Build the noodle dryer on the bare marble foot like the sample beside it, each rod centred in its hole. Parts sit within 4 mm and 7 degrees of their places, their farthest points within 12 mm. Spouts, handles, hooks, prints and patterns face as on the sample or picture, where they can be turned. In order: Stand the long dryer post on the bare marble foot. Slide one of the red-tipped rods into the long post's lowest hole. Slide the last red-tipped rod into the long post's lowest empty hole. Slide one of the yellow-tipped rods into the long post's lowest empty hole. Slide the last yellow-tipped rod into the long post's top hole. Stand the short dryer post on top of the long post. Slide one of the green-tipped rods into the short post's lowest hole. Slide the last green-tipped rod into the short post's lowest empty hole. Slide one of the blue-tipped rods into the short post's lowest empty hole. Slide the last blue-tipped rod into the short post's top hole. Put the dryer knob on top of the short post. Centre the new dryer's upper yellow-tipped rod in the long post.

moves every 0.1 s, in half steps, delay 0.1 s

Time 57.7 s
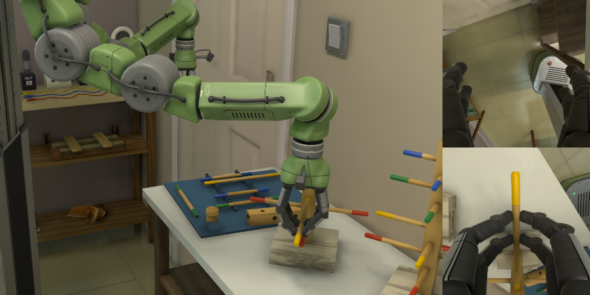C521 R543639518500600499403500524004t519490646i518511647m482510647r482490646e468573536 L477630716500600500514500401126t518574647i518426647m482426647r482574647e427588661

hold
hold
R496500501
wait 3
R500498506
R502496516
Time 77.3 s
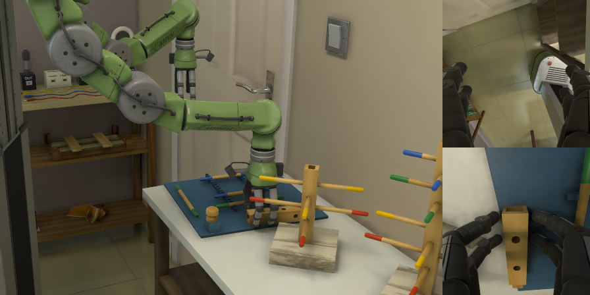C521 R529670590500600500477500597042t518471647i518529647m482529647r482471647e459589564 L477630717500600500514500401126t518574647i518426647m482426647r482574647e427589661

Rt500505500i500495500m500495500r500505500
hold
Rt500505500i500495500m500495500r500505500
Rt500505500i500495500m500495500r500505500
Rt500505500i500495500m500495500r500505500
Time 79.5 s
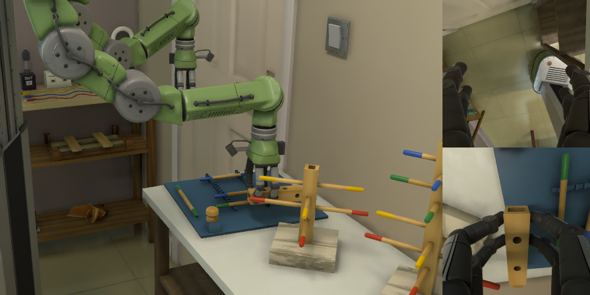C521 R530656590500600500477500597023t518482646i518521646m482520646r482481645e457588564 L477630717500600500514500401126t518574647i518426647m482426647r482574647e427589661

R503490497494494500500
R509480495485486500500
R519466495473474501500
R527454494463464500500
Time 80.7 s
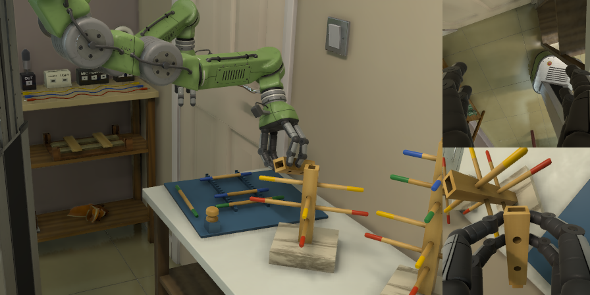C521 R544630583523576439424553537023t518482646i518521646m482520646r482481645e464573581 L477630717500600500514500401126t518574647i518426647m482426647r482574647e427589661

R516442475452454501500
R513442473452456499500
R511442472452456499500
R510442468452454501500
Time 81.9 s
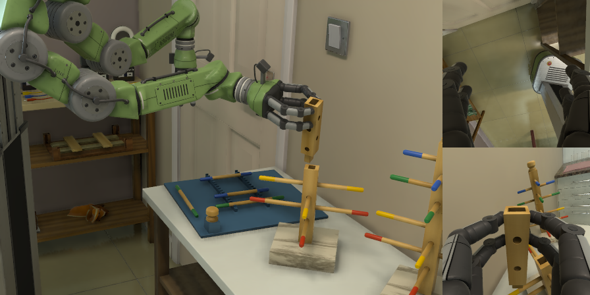C521 R553594564586512451449524417023t518482646i518521646m482520646r482481645e431587557 L477630717500600500514500401126t518574647i518426647m482426647r482574647e427588661

R495468466465464500500e444494464
R495488476475474499500e460492478 Le500500500
R497504488487486497500
R499512496
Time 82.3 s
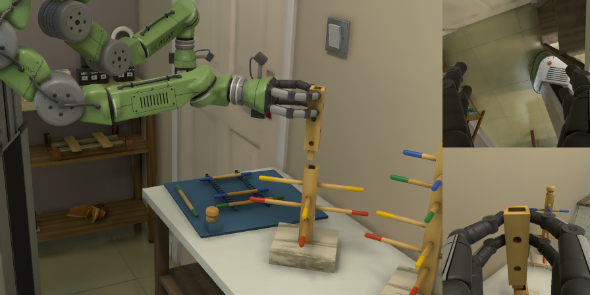C521 R552588558596502474474499404023t518482646i518521646m482520646r482481645e418586549 L477630716500600500514500401126t518574647i518426647m482426647r482574647e427588661

R499508498
hold
hold
R496498499500500500500
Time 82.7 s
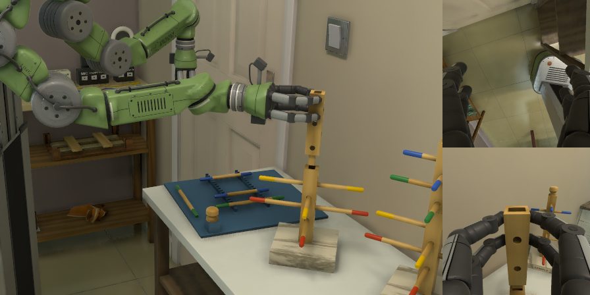C521 R553589558597501474474499403023t518482646i518521646m482520646r482481645e418587549 L477630717500600500514500401126t518574647i518426647m482426647r482574647e427588661

hold
R498500499
R499504498
R499510498
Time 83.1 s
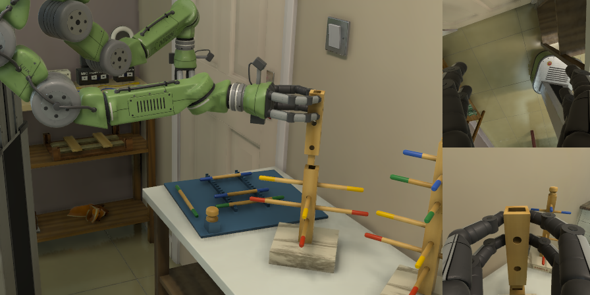C521 R552590558597501475475499403023t518482646i518521646m482520646r482481645e418587549 L477630716500600500514500401126t518574647i518426647m482426647r482574647e427588661

R498512499
R498514499
R498516499
R498514499501500502500
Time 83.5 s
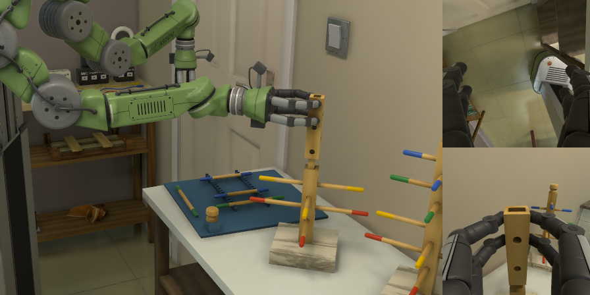C521 R553592558597501474474499403023t518482646i518521646m482520646r482481645e419588549 L477630717500600500514500401126t518574647i518426647m482426647r482574647e427588661

R495516497
hold
hold
hold
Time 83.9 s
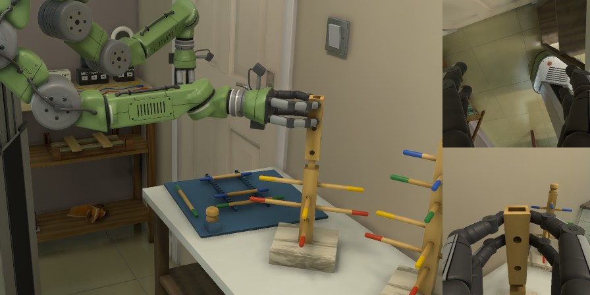C521 R552592558597500474474499403023t518482646i518521646m482520646r482481645e419588549 L477630717500600500514500401126t518574647i518426647m482426647r482574647e427588661

R499516496
R499520496
R497526497
R497530497t500531484i500454471m500455471r500542475
R497538497502500506500
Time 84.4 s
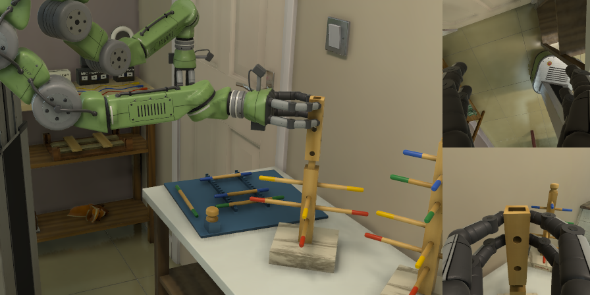C521 R552593558597500474474499403023t519482646i518521646m482521646r482481645e419589550 L476630717500600500514500401126t518574647i518426647m482426647r482574647e427588661

R498544494t500531483i500455472m500455472r500543473
R498550494
R498554494502500508500
R498552494
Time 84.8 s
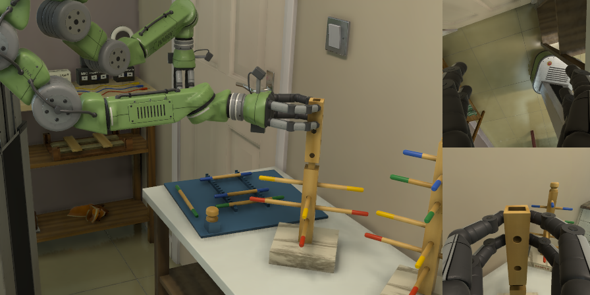C521 R552595558597500475474499403023t519482646i518521646m482521646r482481645e420589550 L476630717500600500514500401126t518574647i518426647m482426647r482574647e427588661

R500548494
hold
hold
hold
R496544495
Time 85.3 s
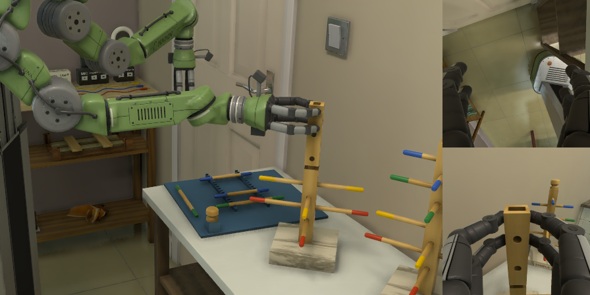C521 R553596558597500475475499403023t519482646i518521646m482521646r482481645e420590550 L476630717500600500514500401126t518574647i518426647m482426647r482574647e427589661

R496548495502500508500
R498554494
R498558492503500510500
R496556493
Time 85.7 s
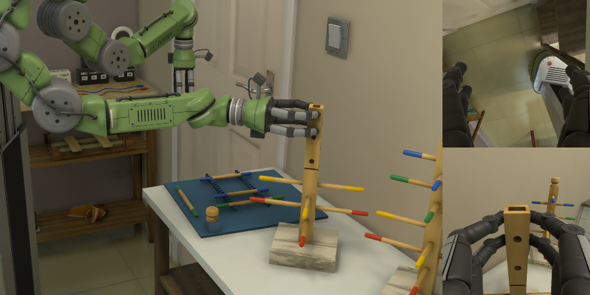C521 R553598558597501475475499403023t519482646i518521646m482521646r482481645e420590550 L476630717500600500514500401126t518574647i518426647m482426647r482574647e427588661

R496554493
hold
hold
hold
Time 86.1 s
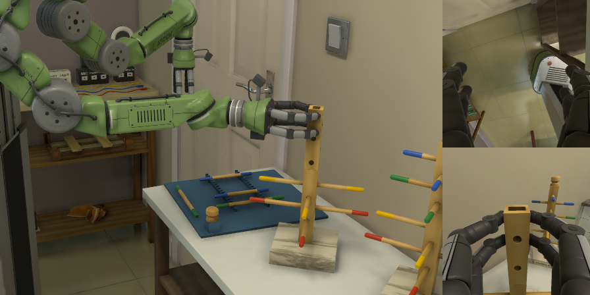C521 R552598558597500475475499403023t519482646i518521646m482521646r482481645e420590550 L476630717501600500514500401126t518574647i518426647m482426647r482574647e427588661

hold
R496554495
hold
R496552495
R496548495
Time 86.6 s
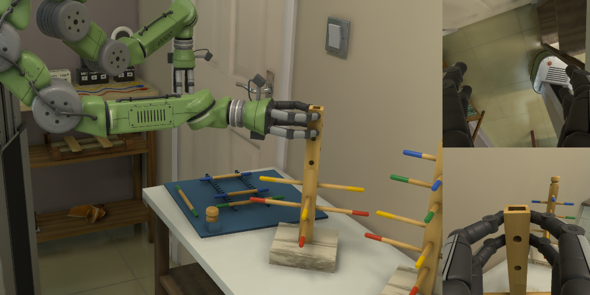C521 R553598558597500475475499403023t519482646i518521646m482521646r482481645e420590550 L476630717501600500514500401126t518574647i518426647m482426647r482574647e427588661

R496542495502500508500
R497534497502500506500
R497526497
R495520497501500504500
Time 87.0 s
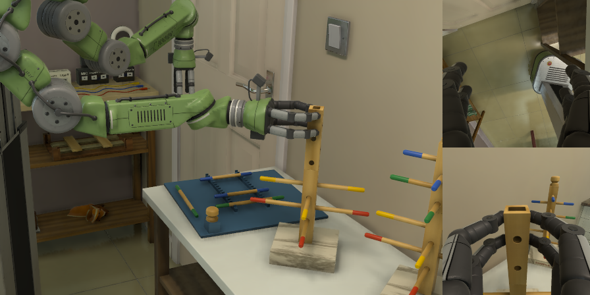C521 R553598558597501475475499403023t519482646i518521646m482521646r482481645e419590550 L476630717500600500514500401126t518574647i518426647m482426647r482574647e427589661

R496512499501500502500
R496508499
R498506499501500502500
R498504499
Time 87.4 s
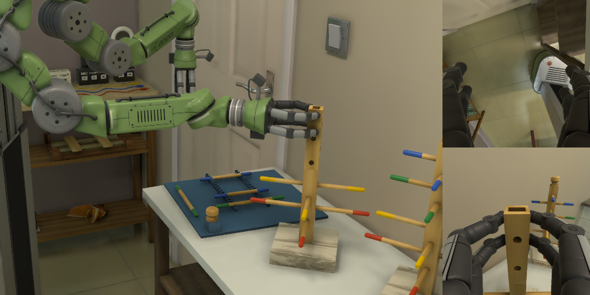C521 R553598558597501474475499403023t519482646i518521646m482520646r482481645e419590549 L477630717500600500514500401126t518574647i518426647m482426647r482574647e427588661

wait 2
Rt500520491i500470486m500470486r500529486
Rt500504499i500494499m500494499r500506499
Rt500499500i500501500m500501500r500499500
Rt500499500i500501500m500501500r500499500
Rt500499500i500501500m500501500r500499500
Rt500498500i500501500m500501500r500498500
Rt500493500i500506500m500505500r500493500
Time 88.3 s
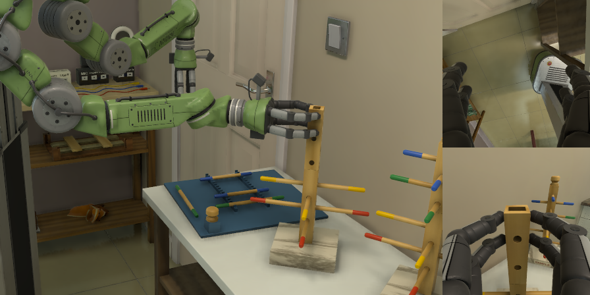C521 R552598558597501474474499403029t519479646i518524647m482523647r482478646e419590549 L477630717500600500514500401126t518574647i518426647m482426647r482574647e427588661

Rt500493500m500506500r500493500
Ri500504500m500504500
Ri500501500
R494500500
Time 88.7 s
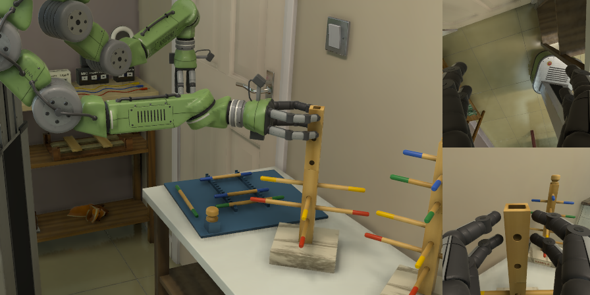C521 R552599558597502475475499403041t519472646i518529647m482528647r482472646e419590549 L477630717500600500514500401126t518574647i518426647m482426647r482574647e427588661

R486500502
R474498503
R457498508
R447492511
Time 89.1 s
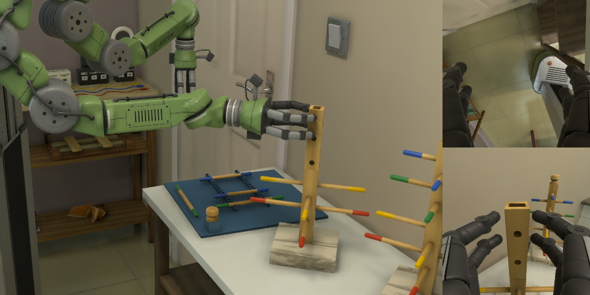C521 R550599558597502475475499403042t519471646i518529647m482529647r482471646e417590549 L477630717500600500514500401126t518574647i518426647m482426647r482574647e427588661

R449476510
R459458510
R474446510502502501500
R479454512508506508500
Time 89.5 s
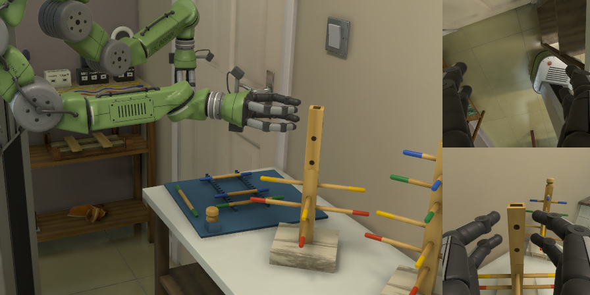C521 R540594561597502475475499403042t519471646i518529647m482529647r482471646e409588545 L477630717500600500514500401126t518574647i518426647m482426647r482574647e427588661

R471488523518512518500
R460526534524518526500t500504500i500495500m500495500r500504500
R451556541530522531500t500509500i500490500m500489500r500509500
R448570544533524534500t500511500i500488500m500488500r500511500
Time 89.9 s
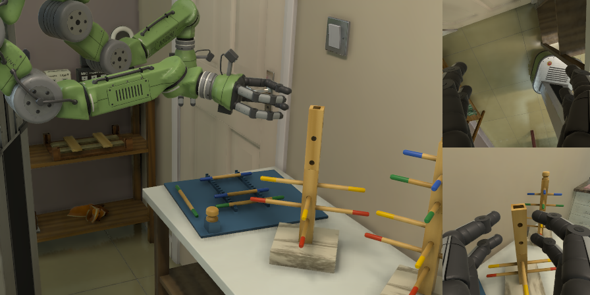C521 R534592566593516468467506406040t519472646i518528647m482528647r482472646e410583545 L477630716500600500514500401126t518574647i518426647m482426647r482574647e427588661

R447576546533524534500t500509501i500493500m500494500r500510501
R446576544533524536500t500504501i500495500m500495500r500504501
R448576544533524536500t500501499i500498499m500497499r500501499
R448574544535524536500t500507497i500488496m500487496r500510496
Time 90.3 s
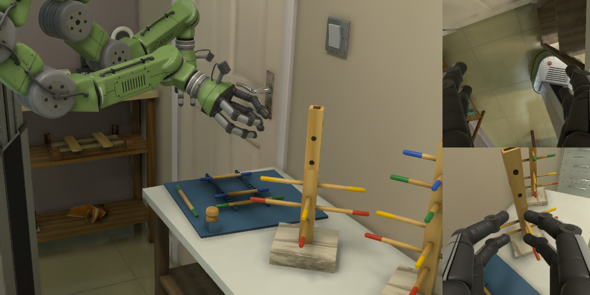C521 R521610576577550460447517417017t519484647i518517647m482517647r482483647e416582550 L477630717500600500514500401126t518574647i518426647m482426647r482574647e427588661

R447574542535524536500t500501500i500498500m500499500r500502500
R447574542533524536500
R449576541533522536500
R449576541535522536500
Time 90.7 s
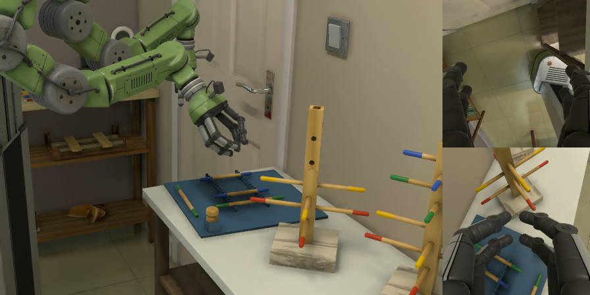C521 R511625585558573463431520431011t519486646i518513646m482513646r482486646e420582554 L477630717500600500514500401126t518574647i518426647m482426647r482574647e427588661

R449576539535524536500
R447576540533524536500
R449576539533522536500
R449576539535522534500
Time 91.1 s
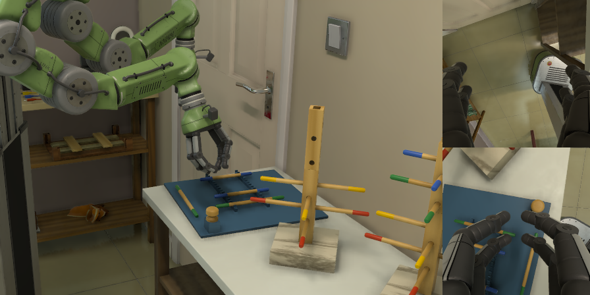C521 R500641594531592475416514448013t519485647i518515646m482515647r482485647e424583557 L477630717500600500514500401126t518574647i518426647m482426647r482574647e427588661

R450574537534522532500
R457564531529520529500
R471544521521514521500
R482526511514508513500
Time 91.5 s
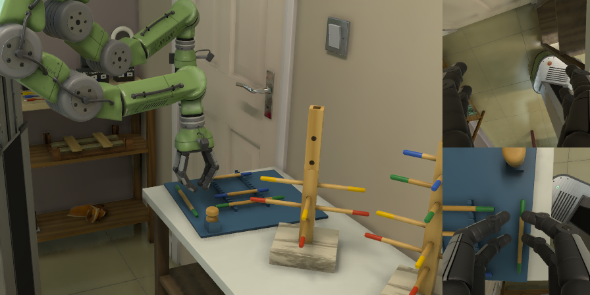C521 R488658604503600496406502466014t519485647i518515646m482515647r482485647e427588558 L477630717500600500514500401126t518574647i518426647m482426647r482574647e427588661

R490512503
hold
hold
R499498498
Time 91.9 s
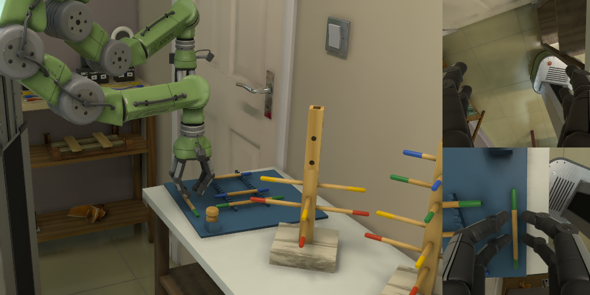C521 R487661605500600500405500468014t519485647i518515646m482515647r482485647e427588558 L477630717500600500514500401126t518574647i518426647m482426647r482574647e427588661

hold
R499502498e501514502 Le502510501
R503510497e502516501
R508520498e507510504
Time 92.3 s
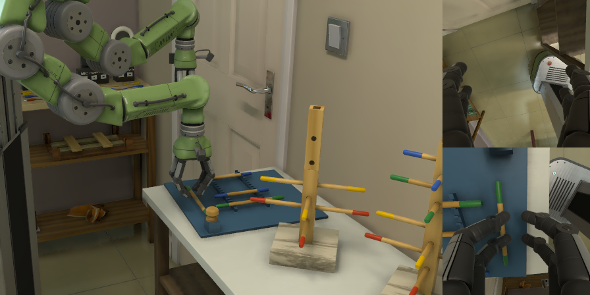C521 R487661605500600500405500468014t519485647i518515646m482515647r482485647e427589558 L477630717500600500514500401126t518574647i518426647m482426647r482574647e427589661

R512530499
R510540497
R505538496
R499528496
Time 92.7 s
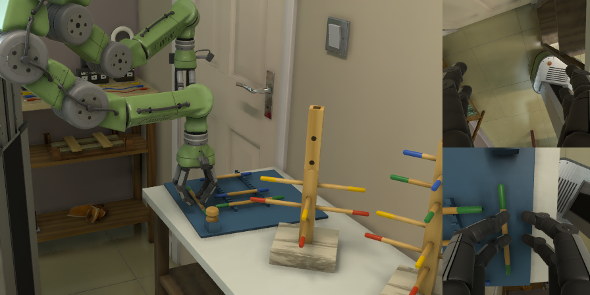C521 R489668605499600500405499468014t519485647i518515646m482515647r482485647e429592559 L477630717500600500514500401126t518574647i518426647m482426647r482574647e427590662

R497516497
R488514493
R480512489500498500500t500495502
R474508489499496498500r500495502
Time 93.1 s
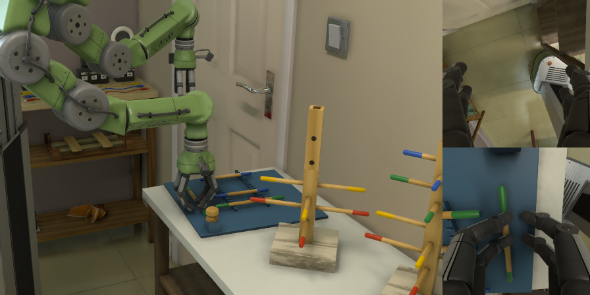C521 R489670605500600500405500468010t519489645i518515646m482515647r482488645e429592559 L477630717500600500514500401126t518574647i518426647m482426647r482574647e427590662

R474506489502496493500t500495502r500495502
R476502490506498486500t500499500r500499500
R479504491508500477500t500501500
R483506492509500473500
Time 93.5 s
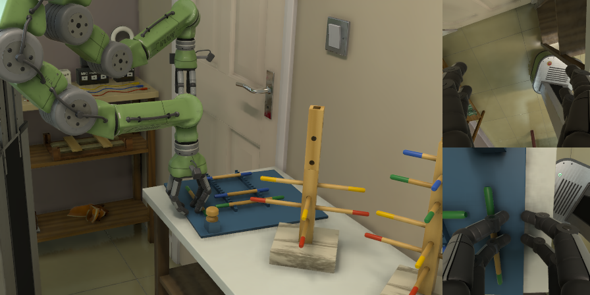C521 R484672603507600503406508466015t519483647i518514646m482514646r482484647e419594552 L477630717500600500514500401126t518574647i518426647m482426647r482574647e427590662

R488504495510500476500r500501500
R495504495508500483500
R498502499504500491500
Rr500501500
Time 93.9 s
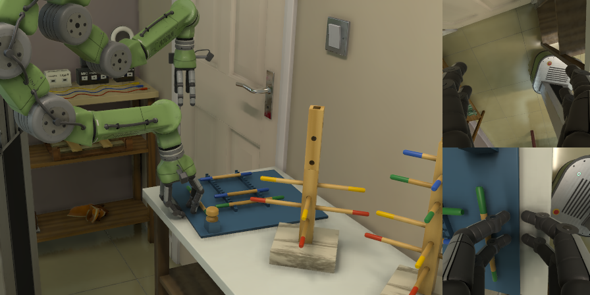C521 R483672602521597508408523467014t519485647i518515646m482515647r482485647e413595547 L477630716500600500514500401126t518574647i518426647m482426647r482574647e427590662

hold
Rt500503500i500498500m500498500r500502500
Rt500506500i500495500m500495500r500505500
Rt500506500m500495500
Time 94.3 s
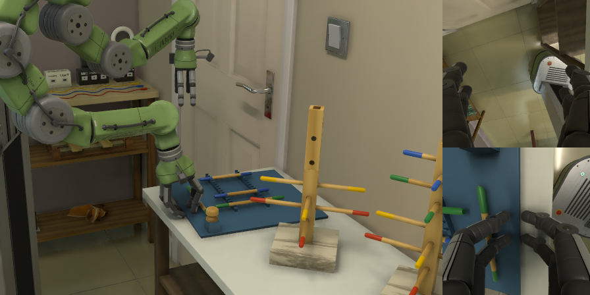C521 R483672602523597508409524467013t519485647i518514646m482515647r482485646e412595546 L477630717500600500514500401126t518574647i518426647m482426647r482574647e427590662

Rt500506500i500495500m500495500r500505500
Rt500506500i500495500m500495500r500506500
Ri500499500m500499500r500506500
Rr500506499
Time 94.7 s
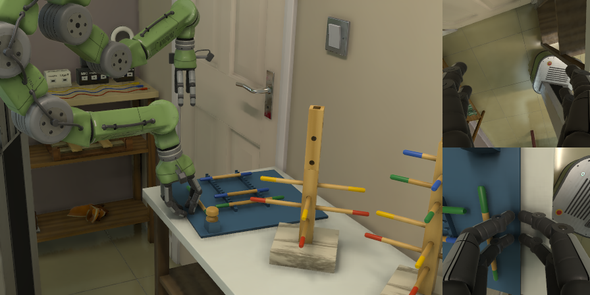C521 R483672602523597509409525467003t519492648i518510647m482510647r482490647e412595546 L477630717500600500514500401126t518574647i518426647m482426647r482574647e427590662

Rt500505498i500494498m500493498r500505498
Rt500507496i500489495m500488495r500509495
R497496497r500507496
R499486498i500490496r500506497
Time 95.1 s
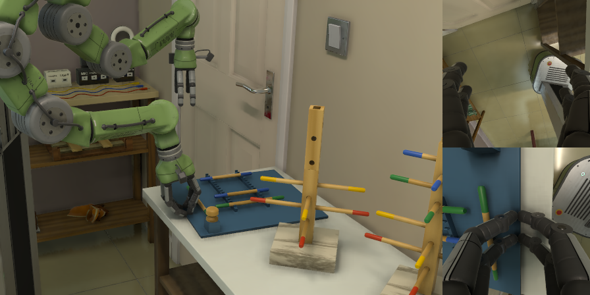C521 R483672602523597508409525467000t519495647i518509647m482509647r482495645e412595546 L477630717500600500514500401126t518574647i518426647m482426647r482574647e427590662

R502466499i500490496m500491496
R499452498t500507497i500489496m500490496r500508497
R498456499i500488495m500488495r500509496
R498470499t500509496i500487494m500487494r500510495
